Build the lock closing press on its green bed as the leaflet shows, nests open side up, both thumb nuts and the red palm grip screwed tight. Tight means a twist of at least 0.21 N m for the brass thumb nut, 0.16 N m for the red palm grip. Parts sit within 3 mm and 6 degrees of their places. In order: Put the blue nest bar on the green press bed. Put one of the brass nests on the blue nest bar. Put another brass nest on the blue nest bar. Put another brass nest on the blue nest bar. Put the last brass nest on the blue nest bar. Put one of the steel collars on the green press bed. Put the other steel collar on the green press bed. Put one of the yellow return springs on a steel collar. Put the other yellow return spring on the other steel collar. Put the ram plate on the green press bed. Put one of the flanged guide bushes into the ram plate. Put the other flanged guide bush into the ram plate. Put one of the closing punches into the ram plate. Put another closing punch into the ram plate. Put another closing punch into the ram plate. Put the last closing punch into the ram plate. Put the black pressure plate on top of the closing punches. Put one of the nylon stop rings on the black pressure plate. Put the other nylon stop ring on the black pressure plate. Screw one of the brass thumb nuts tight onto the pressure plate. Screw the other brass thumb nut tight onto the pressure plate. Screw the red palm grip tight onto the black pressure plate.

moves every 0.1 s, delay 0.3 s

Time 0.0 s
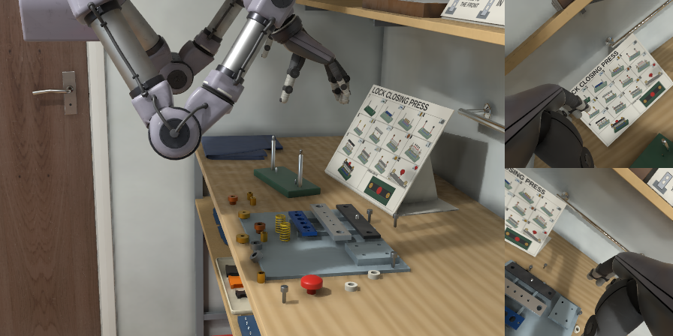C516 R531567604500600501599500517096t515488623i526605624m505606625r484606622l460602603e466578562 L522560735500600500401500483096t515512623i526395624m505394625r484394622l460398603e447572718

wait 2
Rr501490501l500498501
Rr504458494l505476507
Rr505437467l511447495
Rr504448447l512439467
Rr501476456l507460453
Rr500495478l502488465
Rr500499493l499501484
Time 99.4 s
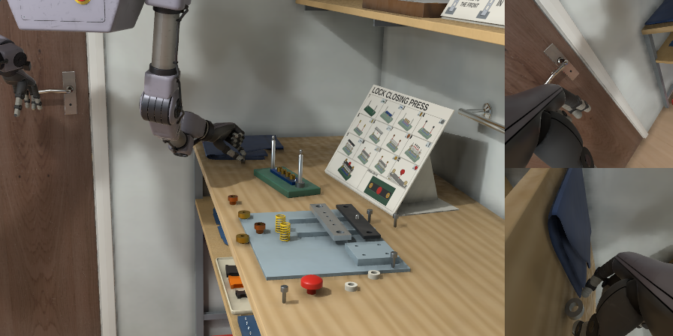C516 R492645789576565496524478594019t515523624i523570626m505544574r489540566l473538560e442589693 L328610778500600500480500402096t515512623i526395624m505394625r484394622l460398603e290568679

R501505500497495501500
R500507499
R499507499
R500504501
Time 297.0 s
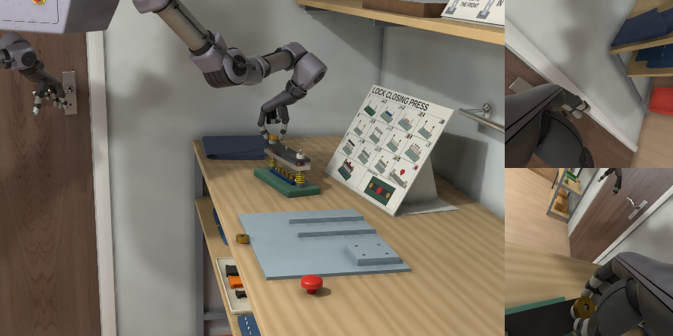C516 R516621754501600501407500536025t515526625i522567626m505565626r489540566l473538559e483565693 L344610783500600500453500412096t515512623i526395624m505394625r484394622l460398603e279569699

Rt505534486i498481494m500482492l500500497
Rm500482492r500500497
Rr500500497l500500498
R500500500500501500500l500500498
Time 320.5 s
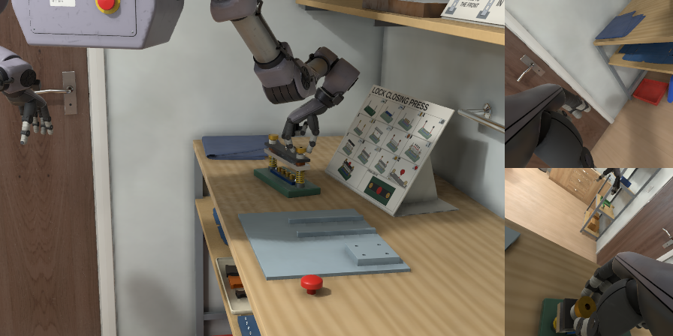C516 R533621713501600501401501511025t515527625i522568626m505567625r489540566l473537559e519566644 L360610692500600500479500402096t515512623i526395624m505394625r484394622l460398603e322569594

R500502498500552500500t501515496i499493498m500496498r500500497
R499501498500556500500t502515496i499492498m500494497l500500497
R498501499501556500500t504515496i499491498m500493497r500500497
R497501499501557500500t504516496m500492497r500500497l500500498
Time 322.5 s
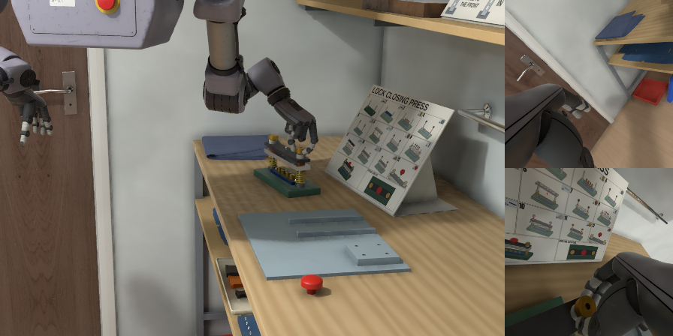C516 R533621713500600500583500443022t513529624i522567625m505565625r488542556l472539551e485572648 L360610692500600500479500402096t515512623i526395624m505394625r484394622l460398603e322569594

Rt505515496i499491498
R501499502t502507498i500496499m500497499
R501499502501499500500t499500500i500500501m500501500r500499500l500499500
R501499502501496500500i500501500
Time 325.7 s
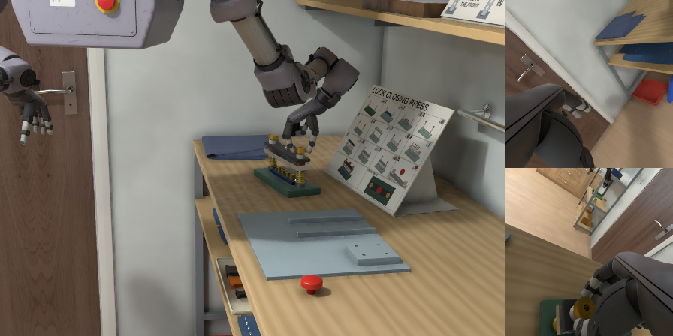C516 R533621713501600500402501520025t515526624i522566626m505565625r489540566l473537559e519567642 L360610693500600500479500402096t515512623i526395624m505394625r484394622l460398603e322568594

R498501499501556500500t504516496i499491498l500500498
R498501500501557500500r500500497l500500498
R498500500501556500500i499491497m500493497r500501497l500500498
R497500500501556499500
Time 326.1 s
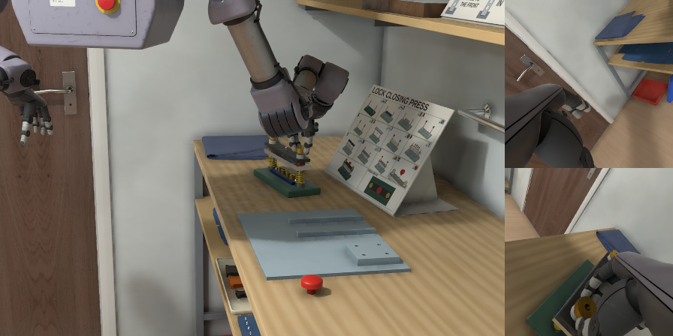C516 R533621713501600499454501589022t513528624i522566625m505564625r489540561l473537556e517579621 L360610692500600500479500402096t515512623i526395624m505394625r484394622l460398603e322568594

R497501501500557499500r500501498l500501498
R497500501500557499500
R498500501500556499500r500501498l500501498
R498500502500557499500
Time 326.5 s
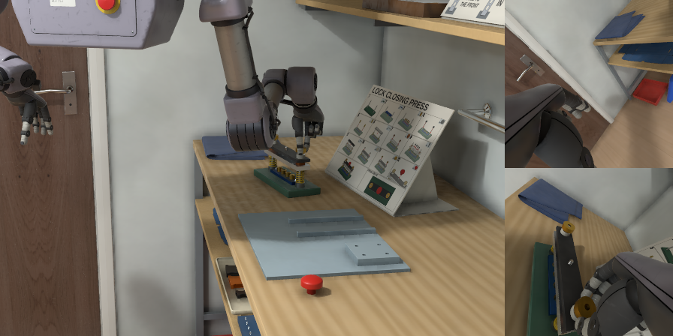C516 R533621713500600500534500594022t514528624i522566625m505564625r488541558l473537554e499587615 L360610692500600500479500402096t515512623i526395624m505394625r484394622l460398603e322569594

R498500502500557499500
R498500502500557498500r500501499l500501499
R498499503500556498500
R499499503499555499500
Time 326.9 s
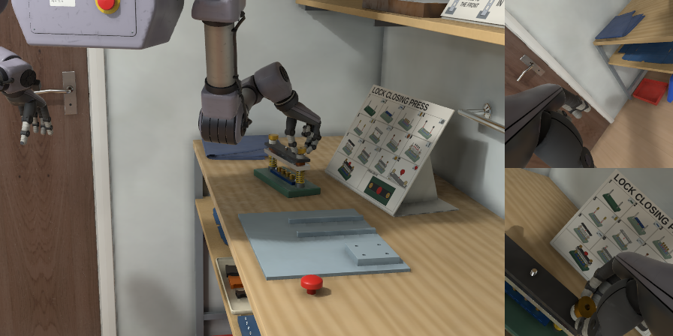C516 R533621713499600500592501539022t514528624i522566625m505564625r488542556l473538552e484585625 L360610692500600500479500402096t515512623i526395624m505394625r484394622l460398603e322569594

R500499503500555500500
R500498502500542499500
R500498501499519499500
Rt505515495l500501500
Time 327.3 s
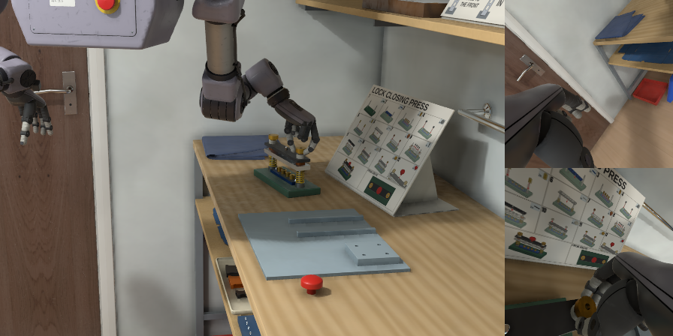C516 R533621713500600500591500459022t514528624i522566625m505564625r488543555l472539551e483576643 L360610692500600500479500402096t515512623i526395624m505394625r484394622l460398603e322569594

R500499502500501500500
hold
Rt504514496
Rt502507499i500495499m500497499
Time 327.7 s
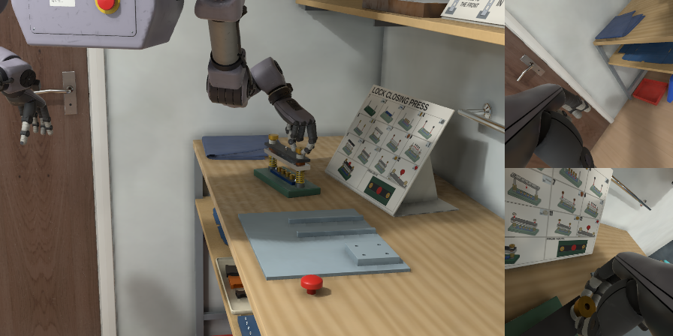C516 R533621713500600500577499436022t514528624i522566625m505564625r488543555l472540551e487569652 L360610692500600500479500402096t515512623i526395624m505394625r484394622l460398603e322568594

R501498501500499500500t499500500i500499500m500500501
R500498501500496500500t500499500i500501500m500501500
R500499501500493500500
R500500501500480501500t501500500i500501500m500501499
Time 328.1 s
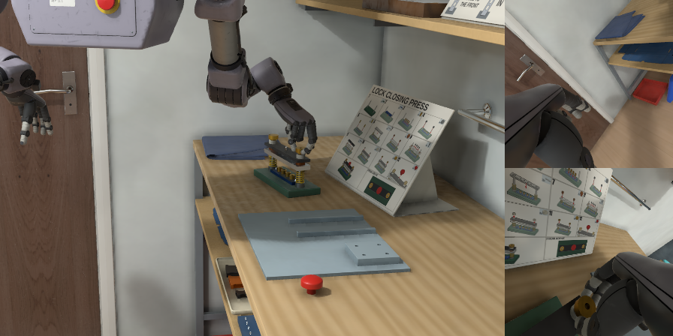C516 R533621713501600500577499436023t515528624i522567625m505565625r488543555l472540551e487569652 L360610692500600500479500402096t515512623i526395624m505394625r484394622l460398603e322568594

R500500501500462501500t500499500i500501500m500501500
R499501500500450500500t500497500i500503500m500503500
R499501499500446500500i500502500
R499501500500445500500t500498500m500502499
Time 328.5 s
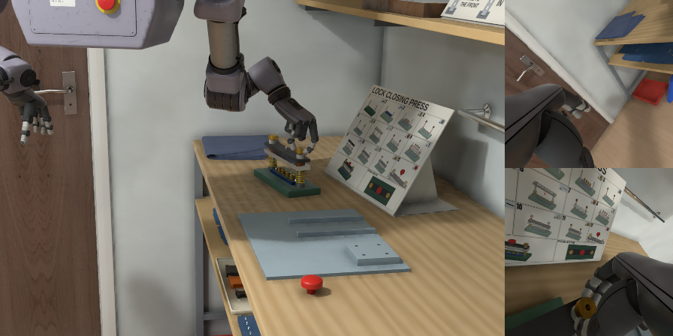C516 R533621713500600500589500455026t515526624i522568625m505567625r488543555l472540551e485571649 L360610693500600500479500402096t515512623i526395624m505394625r484394622l460398603e322568594

R500501499501446501500r500499501l500499501
R501501499501446501500m500501500r500499503l500499502
R501500499501445501500r500498506l500499504
R500500500501445501500t500499501r500498506l500499505
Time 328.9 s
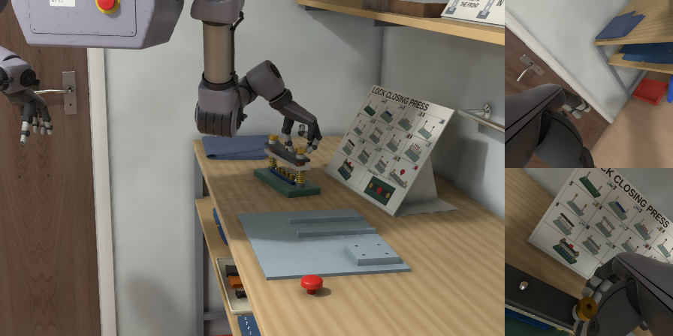C516 R532621713500600499595500532031t515524624i523571625m505570625r488543555l472540551e482582631 L360610692500600500479500402096t515512623i526395624m505394625r484394622l460398603e322568594

R500500500500445501500t500499500r500498506l500499505
R501500499500445501500r500499505l500499504
R501500499500445502500
R501500500500445502500
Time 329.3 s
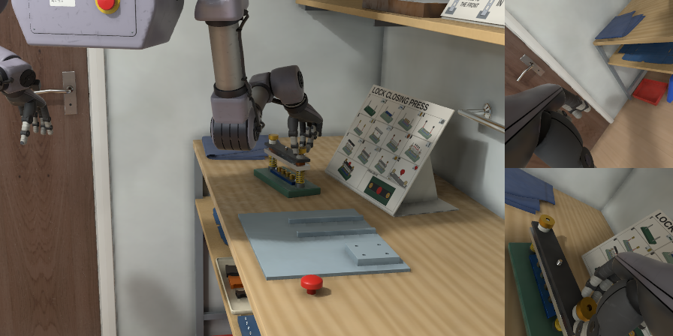C516 R533621713501600499543500590032t514523624i523571625m505571625r489540562l473539556e491587618 L360610692500600500479500402096t515512623i526395624m505394625r484394622l460398603e322568594

R501500500500446502500
R501500500499446503500
R501499500499446503500t501499500i500499500l500500501
R501499501499445502500t501503500i500496500m500496500
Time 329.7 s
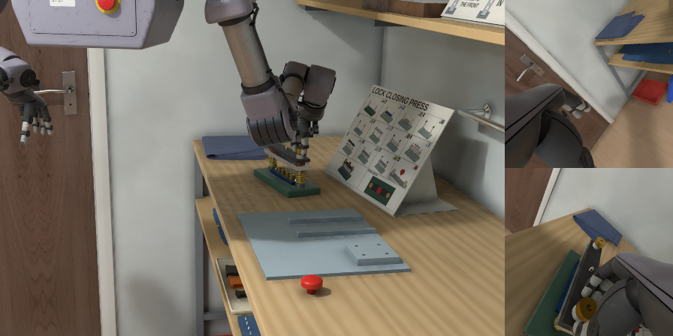C516 R533621713502600500464501593033t514523624i523571625m505571625r489540566l473538559e511583616 L360610692500600500479500402096t515512623i526395624m505394625r484394622l460398603e322568594

R501499500499445502500t500504500i499495500m500495500
R499498500499458502500i499495500m500495500
R499498500499479501500t500503501i500499500m500495500
Rt500498500m500495500
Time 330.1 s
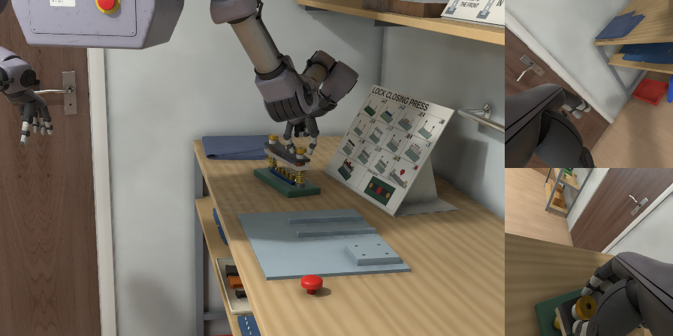C516 R534622713502600500408501539030t515524624i522569626m505569625r489540566l473538560e520573632 L360610692500600500479500402096t515512623i526395624m505394625r484394622l460398603e322568594

R500500499499501500500t500499500i500498499m500499500
R500500499499518500500t501507498i499494498m500497498l500500499
R500501499499539500500t501513497i499492498m500495497r500500497l500500497
R500501498500552500500t501514496i499492498m500494497
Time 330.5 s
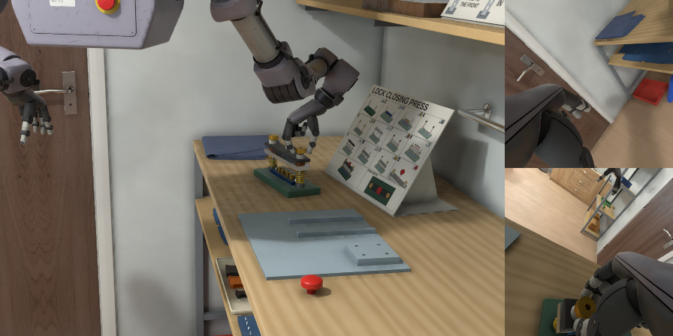C516 R533621713500600501401500511026t515525625i522567626m505565626r489540566l473538560e519565645 L360610692500600500479500402096t515512623i526395624m505394625r484394622l460398603e322569594

R499500498500556500500t502514497i499491498m500494498r500500497
R499500499501556500500t503516496i499490498m500493498r500500497l500500498
R498500499501557500500t504515496l500500498
R498500499501556500500r500500497l500500498
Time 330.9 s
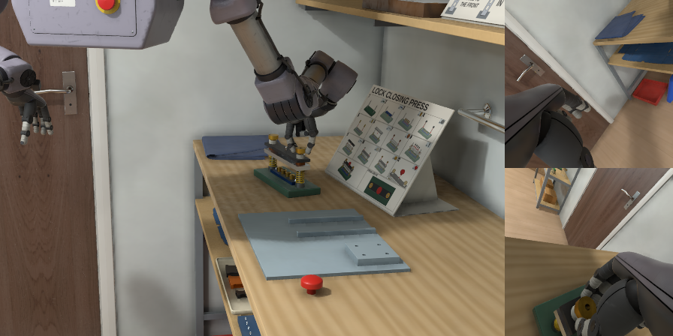C516 R533621713501600499417501555023t514527624i522566625m505564625r489540563l473538557e520574631 L360610692500600500479500402096t515512623i526395624m505394625r484394622l460398603e322568594

R498500500501556499500i499490497r500501497l500500498
R498500500500557499500
R498500500500556499500m500493497r500501498l500501498
R498500500500556499500
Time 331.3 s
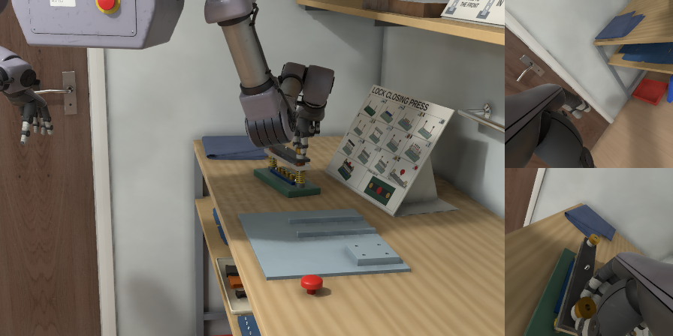C516 R533621713500600499493501600022t514527624i522565626m505564625r489540560l473538555e510584616 L361610692500600500479500402096t515512623i526395624m505394625r484394622l460398603e322568594

R498500501500556499500t504515496r500501498l500501498
R498500501500556499500
R498500501500555498500
R498499502499557499500r500501499l500501499
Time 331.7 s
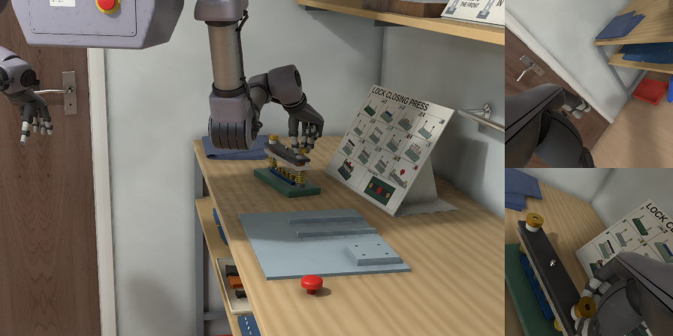C516 R533621713499600500569501572022t514527624i522566626m505564625r488541557l473539553e490587619 L360610692500600500479500402096t515512623i526395624m505394625r484394622l460398603e322569594

R498499502499557499500
R499499502500556499500
R499499502500555499500
R499498501499541499500
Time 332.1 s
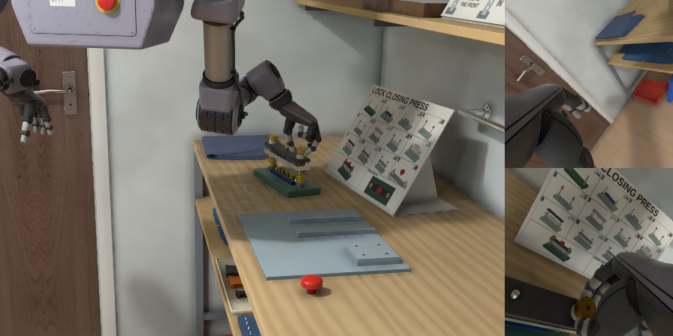C516 R533621713499600500600501499022t515527624i522565625m505564625r488542556l472540551e482581633 L360610692500600500479500402096t515512623i526395624m505394625r484394622l460398603e322569594

R499498501499521500500
hold
hold
Rt503514496
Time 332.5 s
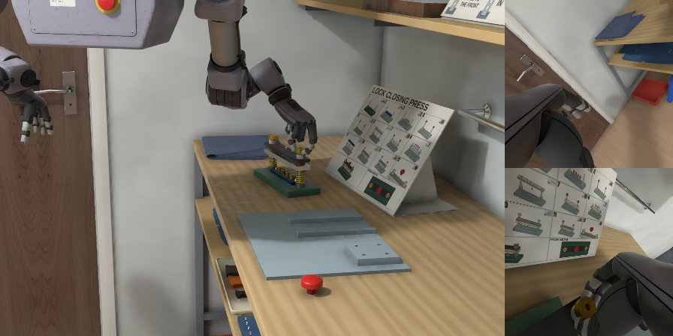C516 R533621713501600500578499437022t515527624i522566625m505564625r488543555l472540551e486570651 L360610692500600500479500402096t515512623i526395624m505394625r484394622l460398603e322569594

R500499501500499500500t501507499i500495499m500497499
R500499501500498500500t499500500i500500501m500501500
R500499501500495500500t500499500i500501500
R500499501500490500500
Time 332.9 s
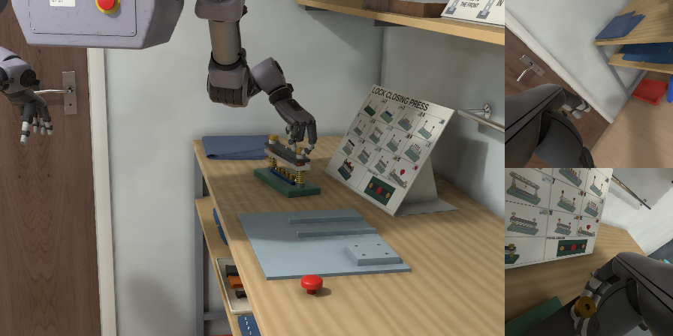C516 R533621713500600500577500436022t515527624i522566626m505564625r488543555l472540551e487569652 L360610692500600500479500402096t515512623i526395624m505394625r484394622l460398603e322568594

R499500501500473500500t501499500i500500499m500500499
R499500501500456501500t500499500i500501500m500501500
R499501499500447501500t500497500i500504500m500503500
R499501500501446500500m500503500
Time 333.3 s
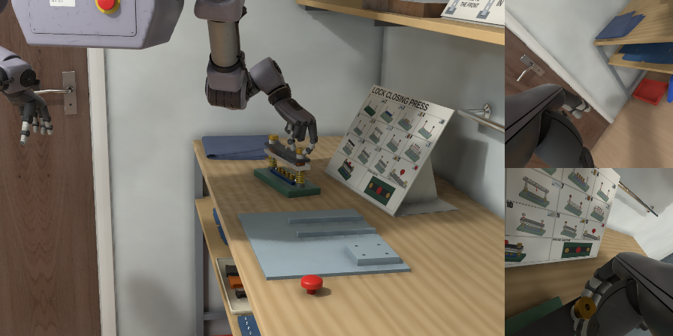C516 R533621713500600500584500446026t515526624i522568626m505566625r488543555l472540551e486570650 L360610692500600500479500402096t515512623i526395624m505394625r484394622l460398603e322568594

R500501500501446500500t500499500
R500501499500445500500i500500499
R501500498500445500500r500500501
R501500499501445501500t500499500m500501500r500498505l500499504
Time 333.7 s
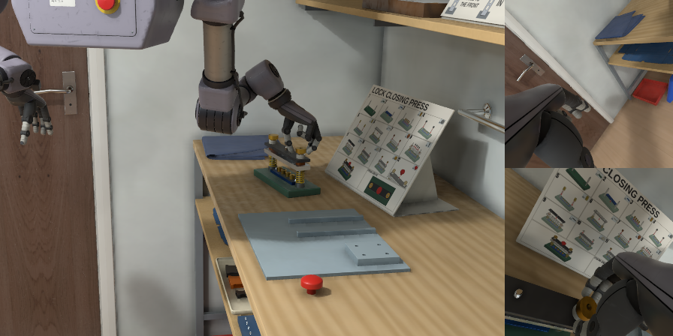C516 R532621713500600499598500520032t515523624i523571626m505570625r488543555l472540551e482581634 L360610692500600500479500402096t515512623i526395624m505394625r484394622l460398603e322568594

R500501500501446501500i500501500r500497506
R500501500500445501500r500497507l500499504
R500500499500445502500r500499506l500499504
R501499500500445502500l500499504
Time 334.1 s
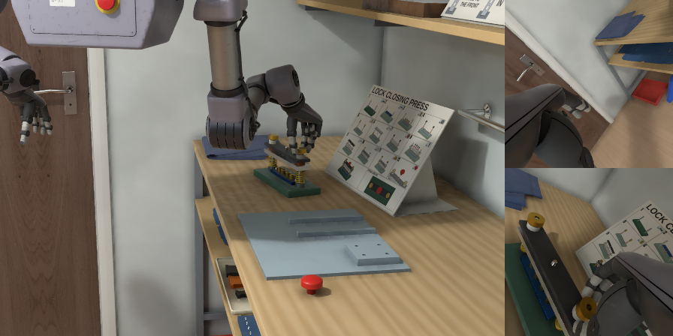C516 R533621713501600499554500584032t515523624i523571625m505570625r488541558l472539553e489587619 L360610692500600500479500402096t515512623i526395624m505394625r484394622l460398603e322568594

R502500500499444502500
R501500500499446502500l500499502
R501499500499445503500r500500501
R501500499499445503500t500501500i500499500m500498500
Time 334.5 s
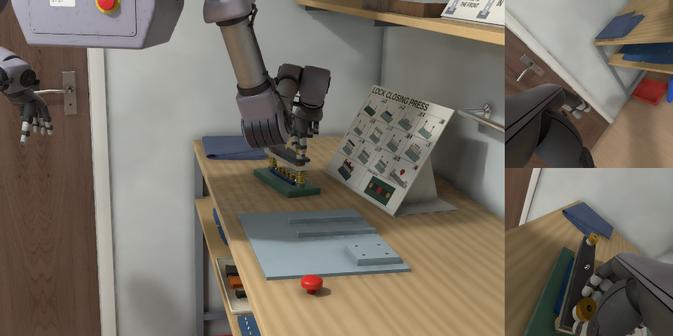C516 R533621713502600500476501597033t515523624i523572625m505571625r489540565l473538558e508585615 L361610692500600500479500402096t515512623i526395624m505394625r484394622l460398603e322568594

R502499500499446502500t500504500i500496500m500495500
R501499500499448502500
R499498500499465502500t500504500i500496500m500495500
R499498500499485501500t500503500i500496500m500495500
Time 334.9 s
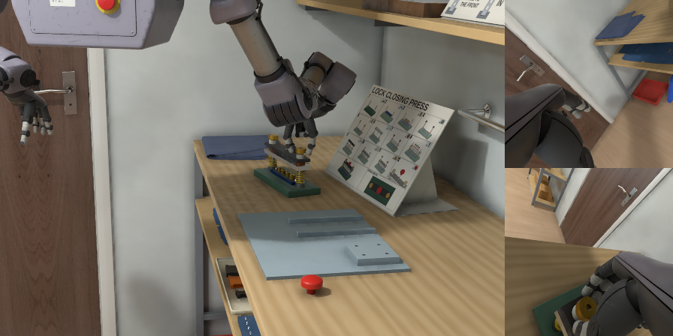C516 R533622713501600500414501550032t515523624i523571625m505570625r489540566l473537559e519575629 L360610692500600500479500402096t515512623i526395624m505394625r484394622l460398603e322568594

R499500498499498500500t500499500i500496500m500495500
R500500499499507500500t500502500i500499500m500499500
R500501499499526500500t501509498i500498499m500497498r500501498l500500499
R500501499499545499500t502517496i500496499m500495497r500500497l500500497
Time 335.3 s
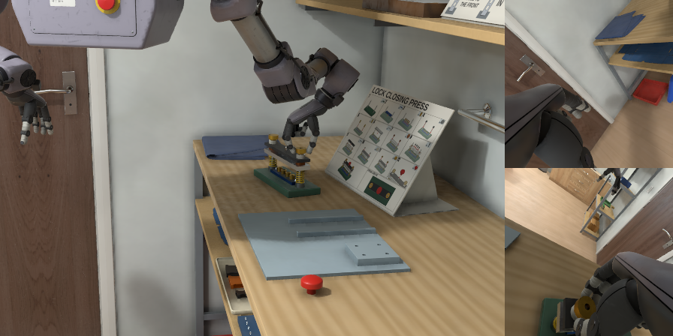C516 R533621713500600501401500511025t515526624i522567625m505565626r489540566l473537559e519565644 L360610692500600500479500402096t515512623i526395624m505394625r484394622l460398603e322569594

R499501498500554500500t502518495i499493498m500493497
R498501499501555500500i499491498m500491497r500500497
R498500499501556500500t504516496r500500497l500500498
R498500499501556500500l500500498
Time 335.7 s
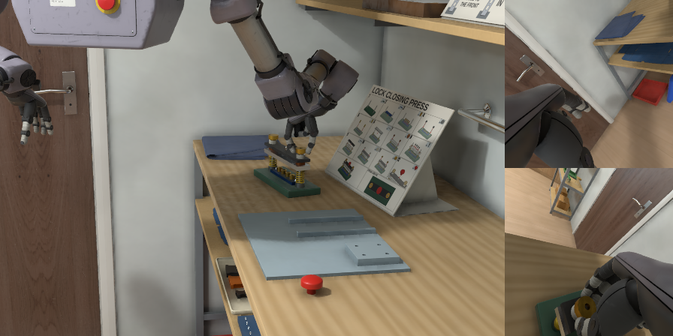C516 R533621713501600499416502554023t514528624i522567625m505564625r489540564l473537558e519572634 L361610692500600500479500402096t515512623i526395624m505394625r484394622l460398603e322568594

R498501500501557500500r500500497l500500498
R497501500501557500500l500500498
R497500500500556499500
R497500500500556499500t503517495r500501497l500501498
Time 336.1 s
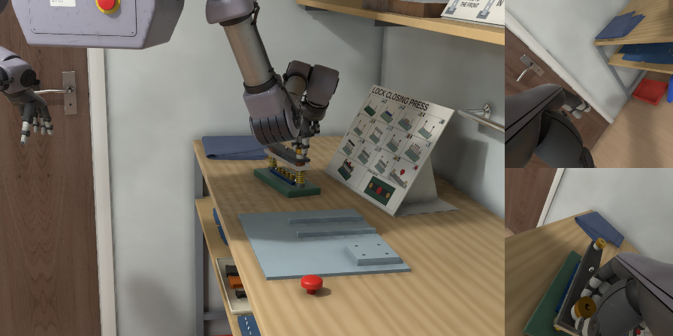C516 R533621713500600499482501598022t514528624i522566625m505564625r489540561l473537555e512583617 L361610692500600500479500402096t515512623i526395624m505394625r484394622l460398603e322568594

R497500501500557499500
R497500501500556499500
R498500502500556499500r500501499l500501499
R498500502499556499500
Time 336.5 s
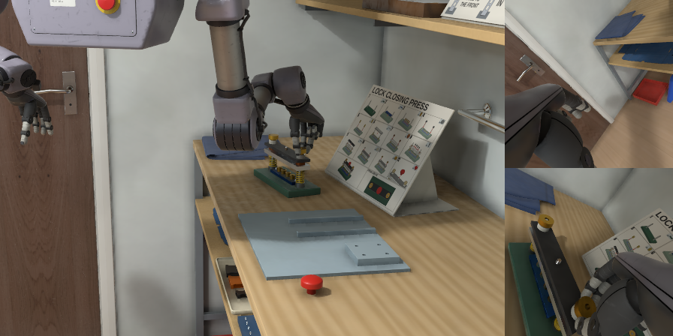C516 R533621713499600500559500580022t514528624i522566625m505564625r488541558l473538553e492587617 L360610692500600500479500402096t515512623i526395624m505394625r484394622l460398603e322569594

R498499502499556499500
R499499502499555499500
R499499502500556499500t504516496r500501500l500501499
R500499502499553499500
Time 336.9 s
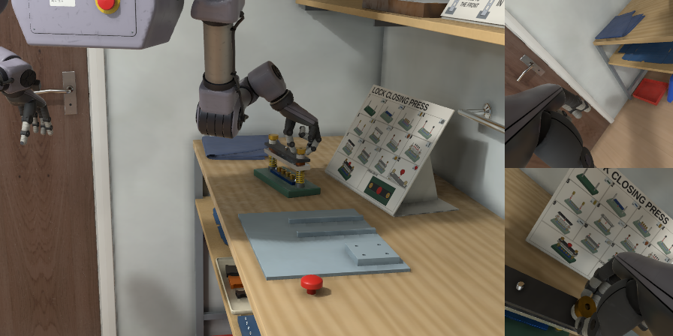C516 R533621713499600500598501521022t514528624i522566625m505564625r488542556l473539552e482583631 L360610692500600500479500402096t515512623i526395624m505394625r484394622l460398603e322569594

R500498501499533499500
hold
R500498501500502500500
hold
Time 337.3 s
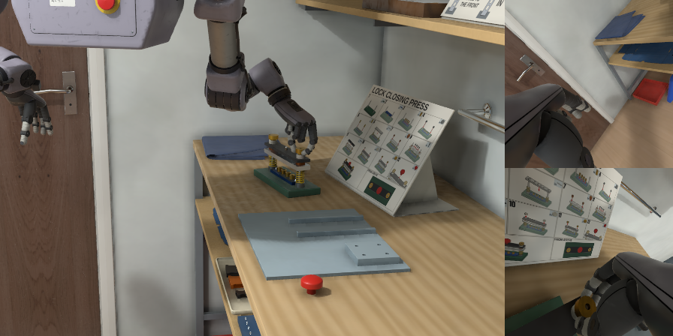C516 R533621713500600500580500439022t514528624i522566625m505564625r488543556l472540551e486571650 L360610692500600500479500402096t515512623i526395624m505394625r484394622l460398603e322569594

Rt502512497i499493498m500494498
Rt501504499i500498499m500498499
R500499501500498500500t500499500i500501500m500501500
R500499501500495500500
R500499501500490500500t500499500i500501500
R500500501500473500500t500499500m500501500
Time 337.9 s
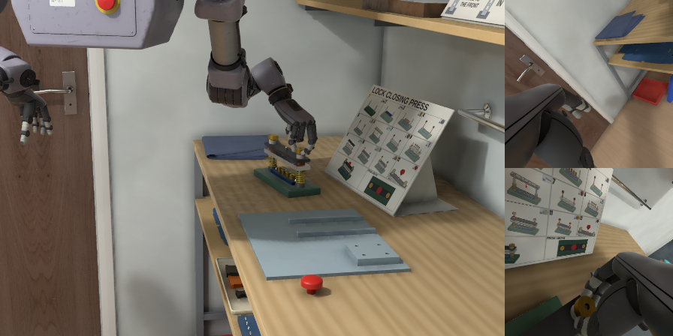C516 R533621713500600500577500436023t515528624i522567625m505564626r488543556l472540551e487569652 L360610692500600500479500402096t515512623i526395624m505394625r484394622l460398603e322568594

R500501501500455501500t500497500i500503500m500502499
R499501500500447501500t500496500i500504500m500505499r500499503l500499502
R499501499500445500500i500502500m500505499r500498506l501498505
R500501499501446500500r500497507l501497506
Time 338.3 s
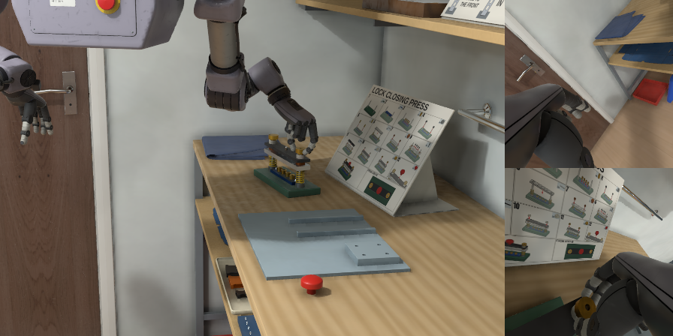C516 R533621713500600500588500453026t515526624i522569625m505567626r488543556l472540551e485573647 L360610693500600500479500402096t515512623i526395624m505394625r484394622l460398603e322568594

R500501499501445500500m500501500r500499506l500499505
R501500499500446500500m500499500l500500504
R500501499500446501500r500500503
R500501499501445502500
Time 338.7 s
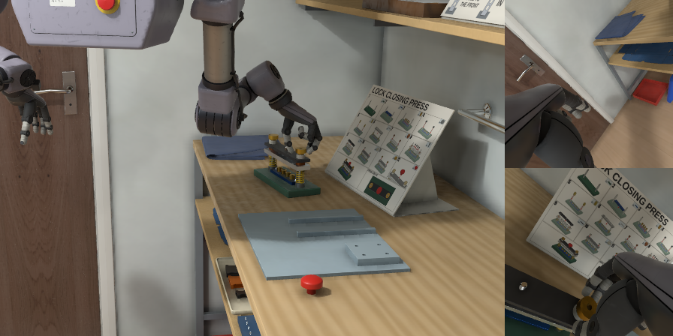C516 R533621713500600499595500530034t515523624i523572625m505572625r489541561l473538555e482583629 L360610692500600500479500402096t515512623i526395624m505394625r484394622l460398603e322568594

R501500499501445502500
R501500500500445501500
R500500500500446502500
R500500500500445502500
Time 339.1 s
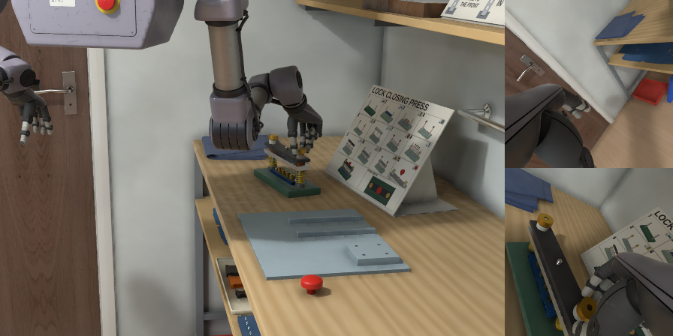C516 R533622713501600499545500590034t515522624i523571625m505571625r489540566l473538559e493587617 L360610692500600500479500402096t515512623i526395624m505394625r484394622l460398603e322568594

R501500499499444502500
R502500500499445502500
R501499501499445503500t500502500i500498500m500499500
R501499500499445502500t500505500i500495500m500495500
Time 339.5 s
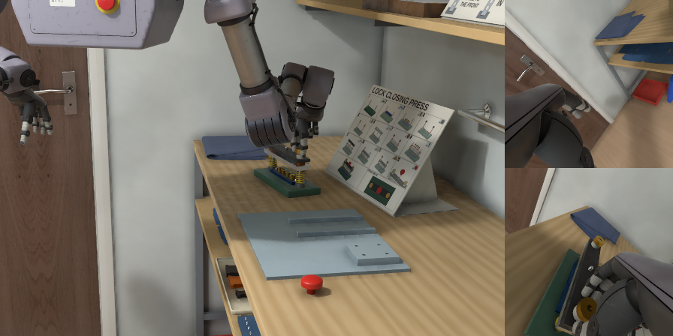C516 R533622713502600500467501594034t515522624i523571625m505571625r489540566l473538559e512583617 L360610692500600500479500402096t515512623i526395624m505394625r484394622l460398603e322568594

R500499500499449502500
R499499500499465502500t500504500i500495500m500495500
R499498500499485501500t500504500i500499500m500495500
R500500498498498500500t500499500m500495500
